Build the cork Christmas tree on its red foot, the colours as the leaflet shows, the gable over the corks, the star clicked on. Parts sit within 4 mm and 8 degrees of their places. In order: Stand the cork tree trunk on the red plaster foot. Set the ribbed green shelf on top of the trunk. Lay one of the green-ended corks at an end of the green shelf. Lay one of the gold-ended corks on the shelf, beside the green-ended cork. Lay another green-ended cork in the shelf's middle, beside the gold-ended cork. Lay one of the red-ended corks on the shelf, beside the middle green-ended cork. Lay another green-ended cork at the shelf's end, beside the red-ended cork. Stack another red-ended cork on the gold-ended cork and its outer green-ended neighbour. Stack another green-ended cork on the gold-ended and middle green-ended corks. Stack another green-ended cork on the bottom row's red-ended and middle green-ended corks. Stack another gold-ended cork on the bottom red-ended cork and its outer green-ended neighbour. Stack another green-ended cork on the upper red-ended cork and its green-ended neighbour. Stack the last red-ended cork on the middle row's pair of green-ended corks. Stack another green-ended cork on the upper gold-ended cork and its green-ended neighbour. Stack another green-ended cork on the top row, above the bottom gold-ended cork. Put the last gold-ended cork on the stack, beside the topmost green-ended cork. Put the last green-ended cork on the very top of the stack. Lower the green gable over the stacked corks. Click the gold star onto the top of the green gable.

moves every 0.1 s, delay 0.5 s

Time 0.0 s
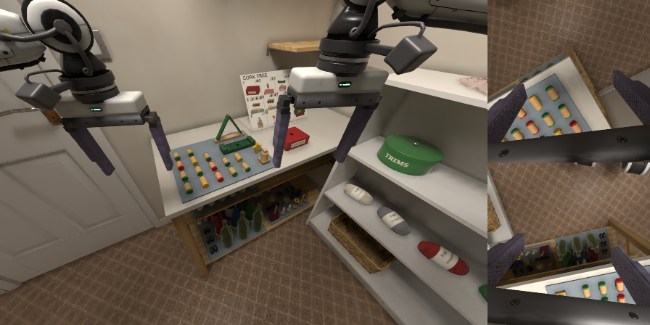C541 R538561318500600500401500489128e605506287 L440573325500600500401500489128e391516269 E493541

hold
R500498500 L500498500
R500491500e500491500 L500491500e500491500
R500483500e500482500 L500483500e500482500
R500477500e500478500 L500477500e500478500
R500474500e499478500 L500474500e501477500
R500475500e499478500 L500475500e501478500
R500478500e500479500 L500478500e500479500
R500481500e500479500 L500481500e500480500
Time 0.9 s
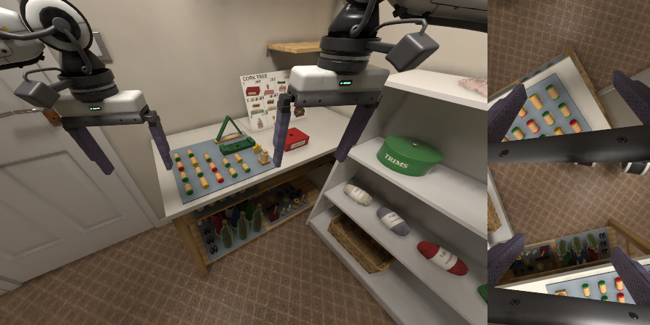C541 R538561318500600500401500489128e605506287 L440572325500600500401500489128e391515269 E493541

R500481500e500480500 L500481500e500480500
R500481499e500481500 L500482500e500481500
R500486500e501482501 L500486500e499483500
R500494500e501489501 L500494500e499490500
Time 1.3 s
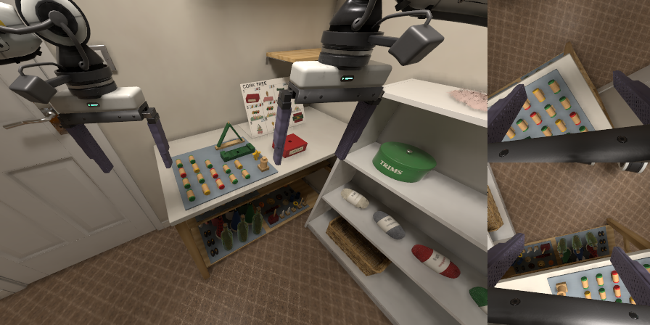C541 R538559318500600500401500489128e605507287 L440571325500600500401500489128e391516269 E493541

hold
hold
hold
hold
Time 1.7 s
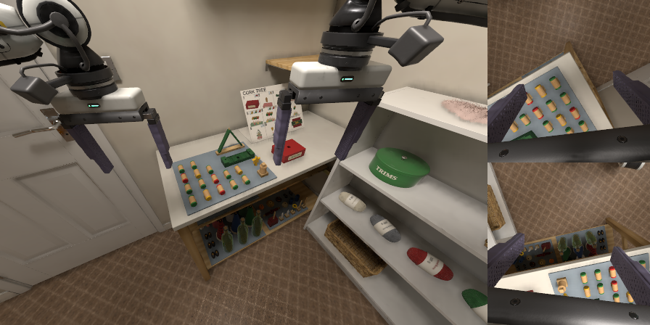C541 R538560318500600500401500489128e605506287 L440571325500600500401500489128e391516269 E493541

L500499500
B500500496
B499500489
B498500482
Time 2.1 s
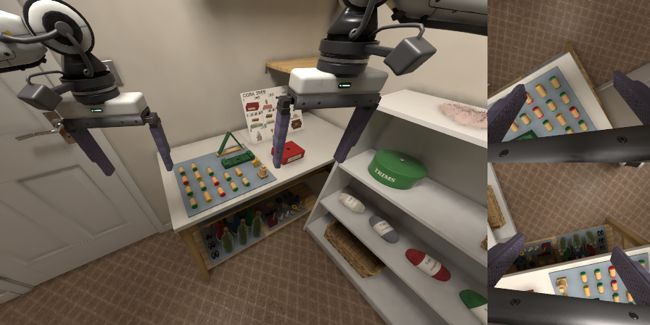C541 R538562318500600500401500489128e605506287 L440573325500600500401500489128e391516269 E493541

B498500475
L501500500 B498500467
B497500460
R501500500 B496500453
B496500447
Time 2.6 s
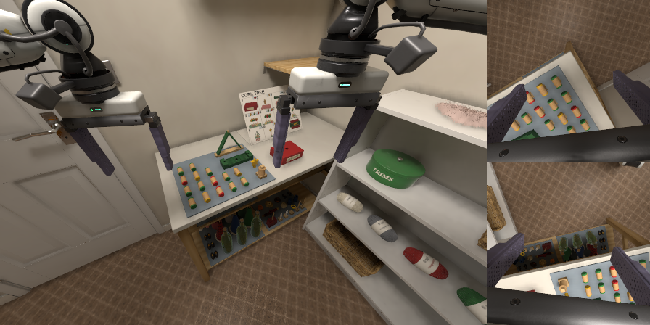C541 R538561318500600500401500489128e606506286 L440573325500600500401500489128e391516270 E493541

L501499500 B496500442
B495501437
R501500500 B495501432
B495500428
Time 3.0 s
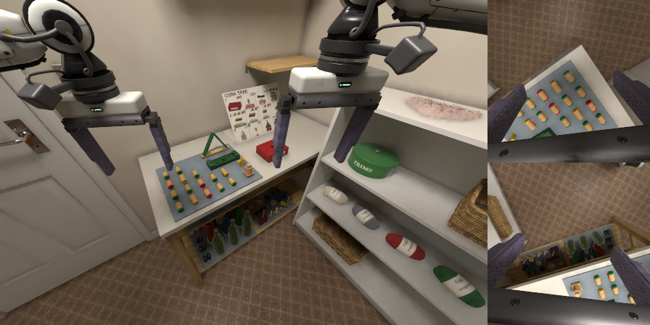C541 R538561318500600500401500489128e605506287 L440573325500600500401500489128e391516269 E493541

B495500424
B494500421
L500500500 B494501420
B494501418
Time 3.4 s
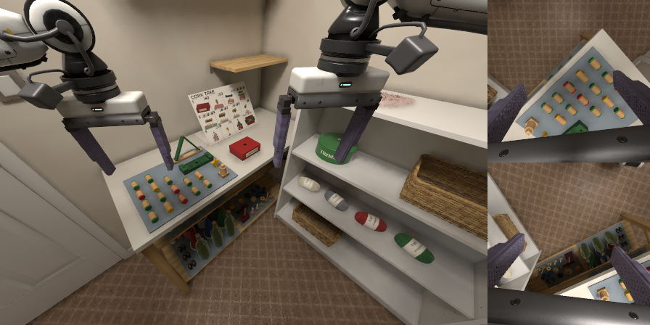C541 R538561318500600500401500489128e607506284 L441573325500600500401500489128e393515272 E493541

B494501417
B493500417
B493500418
B494500419
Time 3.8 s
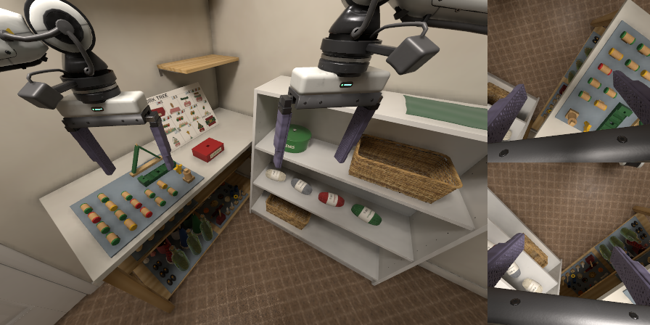C541 R538561318500600500401500489128e608506283 L441573325500600500401500489128e393515272 E493541

B495501421
B495501424
B494500427
B494500431
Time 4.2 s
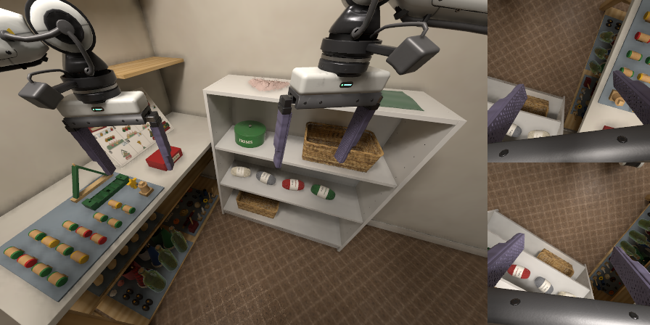C541 R538561318500600500401500489128e606506287 L441573325500600500401500489128e391515269 E493541

B495500436
B496500441
B496500447
B497500452
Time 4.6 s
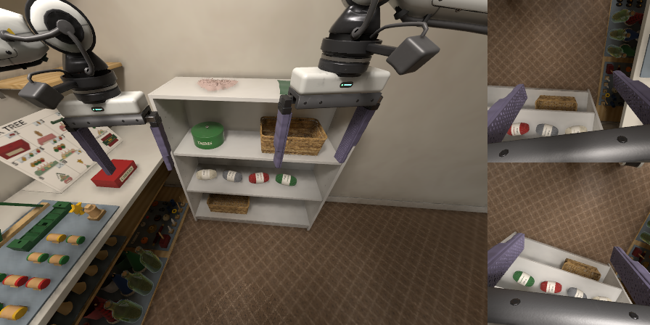C541 R538561318500600500401500489128e608506283 L441573325500600500401500489128e393515272 E493541

B497500459
R499500500 L499500500 B497500466
B498500473
R499500500 L499500499 B499500480
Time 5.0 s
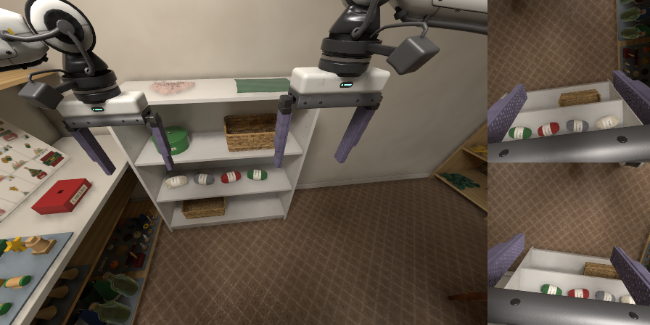C541 R538561318500600500401500489128e606506287 L441573325500600500401500489128e391515270 E493541

B499500488
R499500501 L499500500
B502500503
B507501511
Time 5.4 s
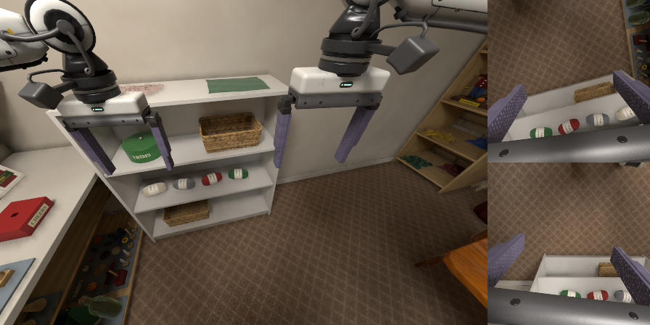C541 R538561318500600500401500489128e605506287 L440573325500600500401500489128e391515269 E493541

B513501519
B518500526
L499501500 B522500534
R499500500 B526501541
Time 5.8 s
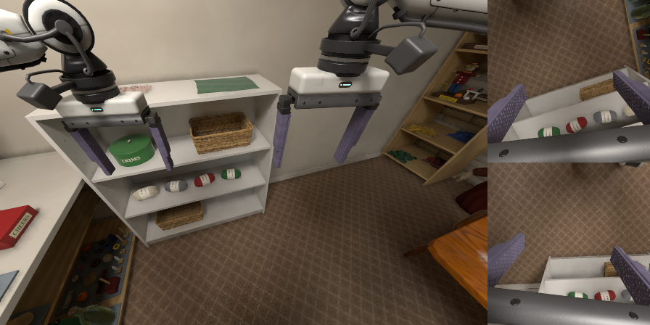C541 R538561318500600500401500489128e605506287 L440573325500600500401500489128e391516269 E493541

B530502547
B534502553
L499500501 B538502560
B542502565
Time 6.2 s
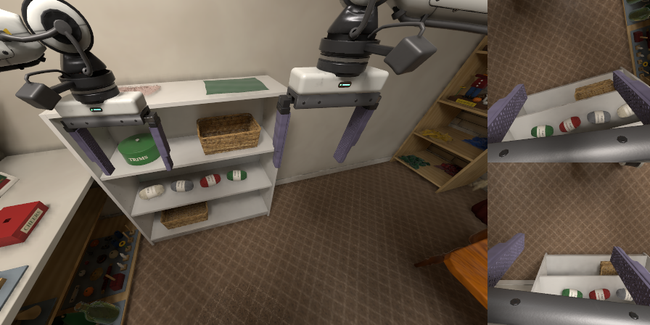C541 R538561318500600500401500489128e605506287 L440573325500600500401500489128e391516269 E493541

L499500500 B545503569
B547503573
B549503577
R499500500 B551504579
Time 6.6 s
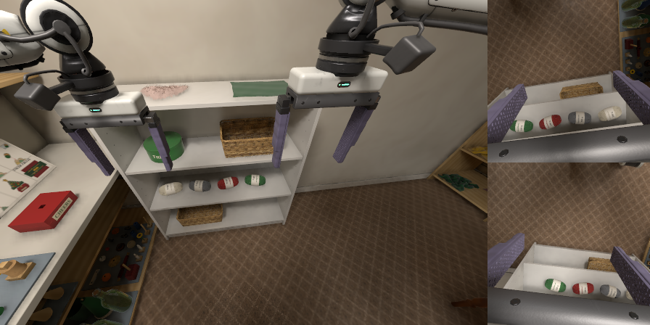C541 R538561318500600500401500489128e603506292 L440573324500600500401500489128e389516268 E493541

B552504581
L499501500 B552504582
B553504583
B553504582
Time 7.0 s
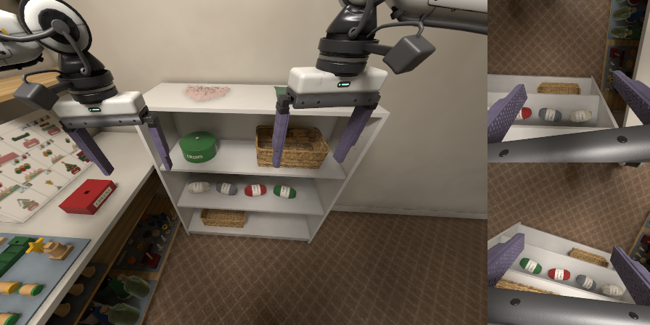C541 R538561318500600500401500489128e602506293 L440573324500600500401500489128e388516268 E493541

B552504581
B550504579
B549504577
B547503574
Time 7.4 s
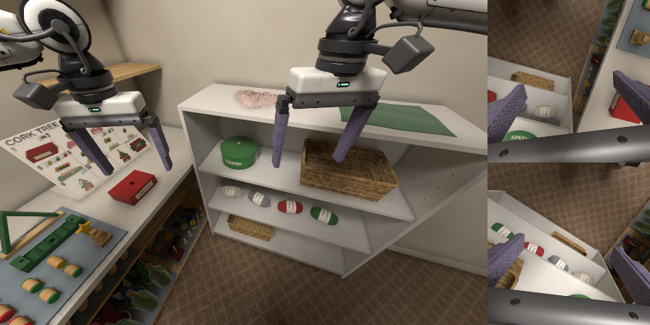C541 R537561318500600500401500489128e605506287 L440573324500600500401500489128e390516269 E493541

B545503570
B542502565
B538502560
B534502554
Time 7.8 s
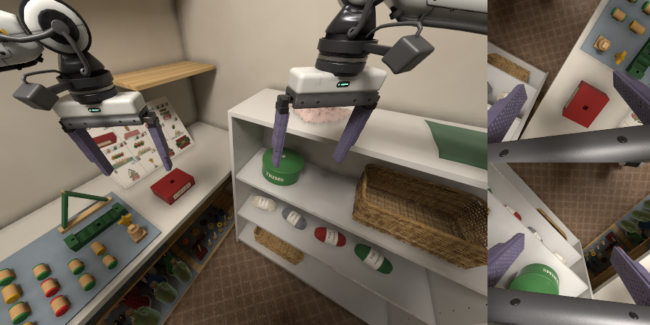C541 R537561318500600499401500489128e602506293 L440573324500600500401500489128e388516268 E493541

B531502548
L501500500 B527501541
R501500500 B522500534
B517500527
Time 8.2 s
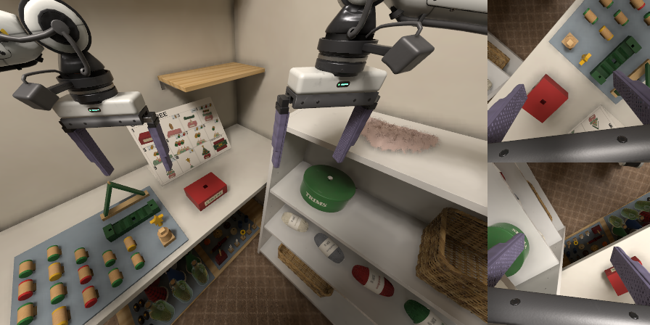C541 R537561318500600499401500489128e605506287 L440573324500600500401500489128e390516269 E493541

B512500520
B507500512
R501500499 L501499500
hold
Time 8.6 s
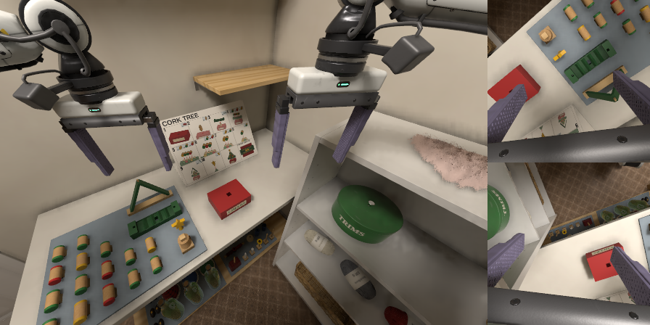C541 R538561318500600500401500489128e605506287 L440573324500600500401500489128e390516269 E493541

hold
hold
hold
hold
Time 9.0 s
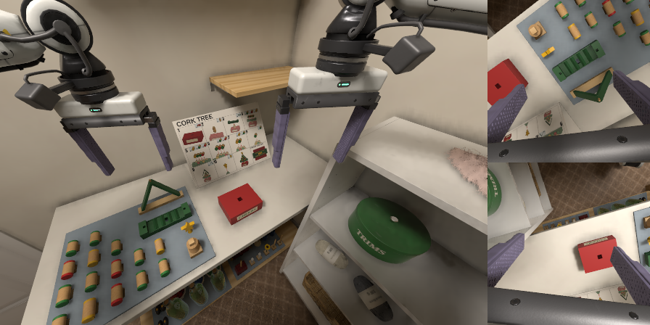C541 R538561318500600500401500489128e605506287 L440573324500600500401500489128e391516269 E493541

hold
E503500
E522500
E551500
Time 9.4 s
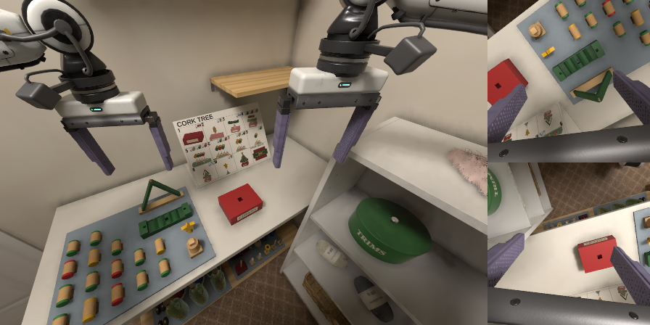C541 R538561318500600500401500489128e605506287 L440573325500600500401500489128e391516269 E493541

E579500
E592501
E583501
E555500
hold
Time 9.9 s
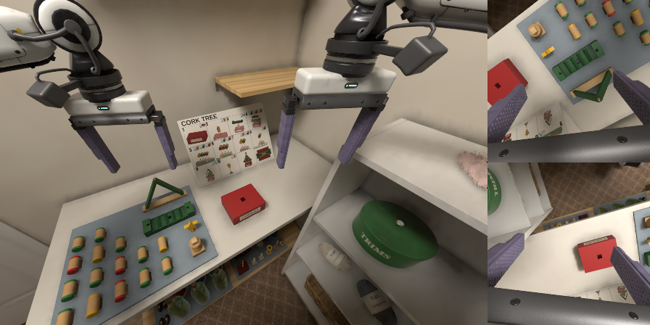C541 R542561317500600500400500494128e608506282 L445573327500600500400500493128e393516274 E496541

hold
hold
hold
hold
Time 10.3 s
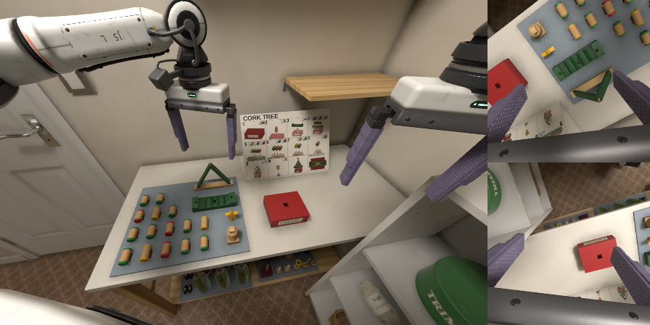C541 R570561297500600500404500529128e619506242 L483573342500600500404500529128e415516311 E517541

hold
R499497492 L500500500500500500460
R498494483 L500500500500500500460
R497491473 L500500500500500500460
R496488466
R495487463 L500500500500500500460
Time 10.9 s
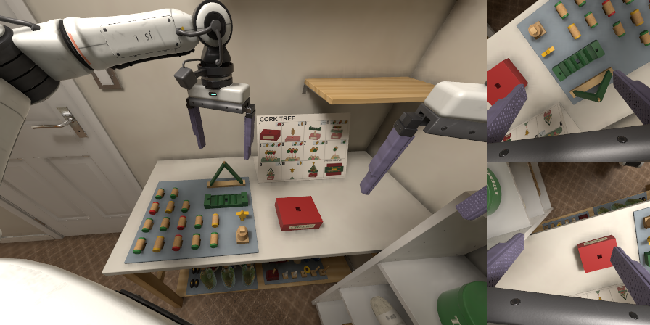C541 R574561293500600500406500535128e620506235 L490573343500600500406500535128e420516316 E520541

R495488464e505496477 L500500500500500500460
R497491472 L500500500500500500469
R498494482
R499497491
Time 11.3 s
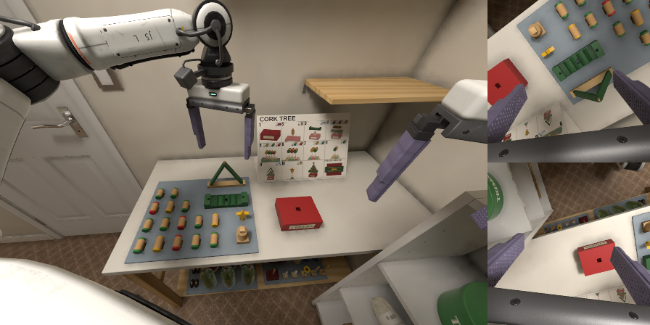C541 R573559286500600500406500535128e621506230 L490573343500600500406500535125e420516316 E520541

L500500500
hold
hold
L503505493
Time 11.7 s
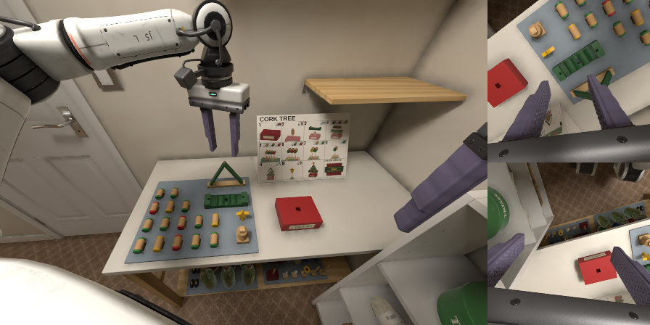C541 R571554272500600501406500535128e624505221 L490573343500600500406500535054e420516316 E520541

L505510487500499500500
L505512487500495500500
L504512490500489500500
L503510493500485500500
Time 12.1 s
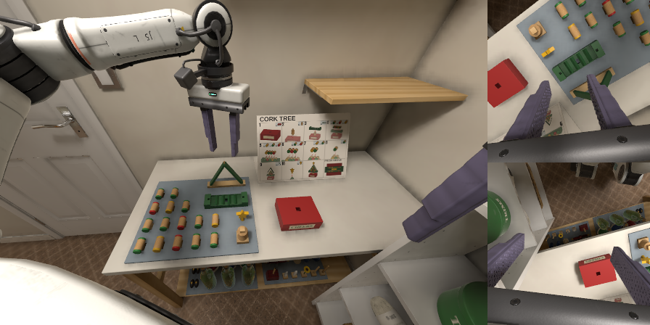C541 R571553269500600500406500535128e624505220 L490573343500600500406500535054e420516316 E520541

L502507495500482500500
L502506495500481500500
L502507495500482500500
L502507495500482500500
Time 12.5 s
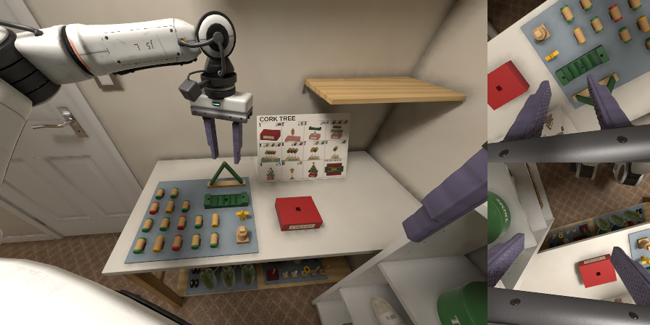C541 R571553269500600500406500535128e624505220 L491577338500600500404500530054e420516316 E520541

L502508495500481500500e500497499
L502508495500481499500
L503508494500482499500
L503510493499482500500
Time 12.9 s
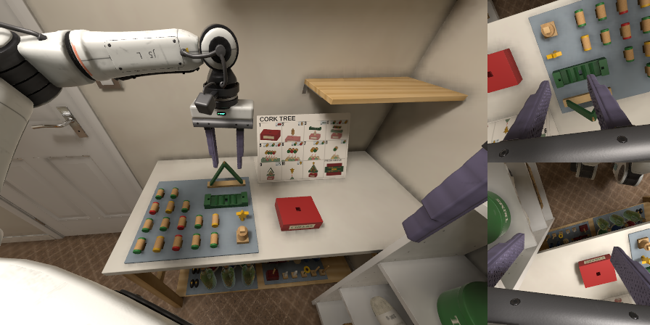C541 R571553269500600500406500535128e624505220 L492580336500600500400500503054e420517316 E520541

L503511493499481500500
R500500500 L503511493500481500500
L503511492500482500500
L503512491500482500500
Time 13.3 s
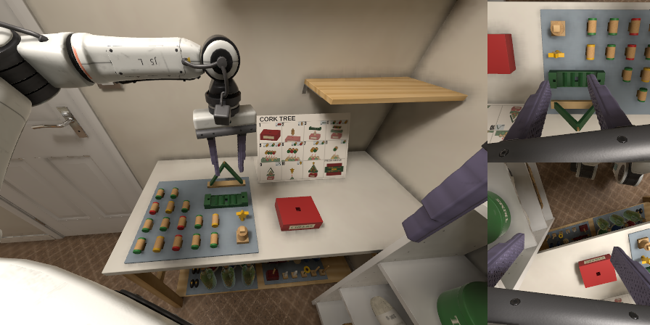C541 R571553269500600500406500535128e624505220 L493584334500600500403500475054e420516316 E520541

L503513491500481500500e502498500
L503513492500481500500
L503511492500482500500
L503511492500482500500
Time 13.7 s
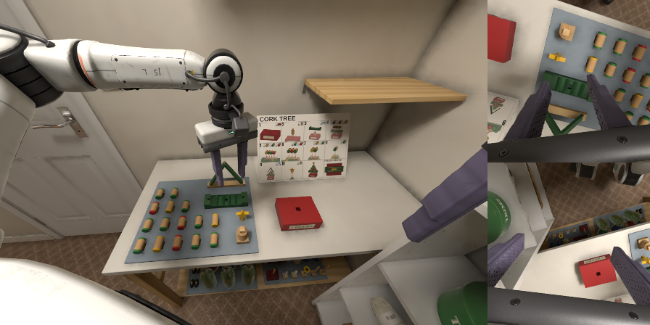C541 R571553269500600500406500535128e624505220 L495589330500600500416500445054e421517317 E520541

L503511493500481499500
L502510494500481500500
L502509494500482500500
L503509494500482500500
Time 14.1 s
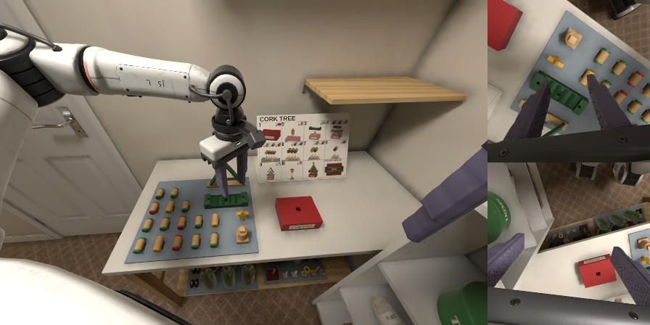C541 R571553269500600500406500535128e624505220 L496595326499600500435500424054e423517317 E520541

L503509495500481500500e504499501
L502508495500481500500e503497500
L501507495500482500500e502498500
L502507496500482499500e502499500
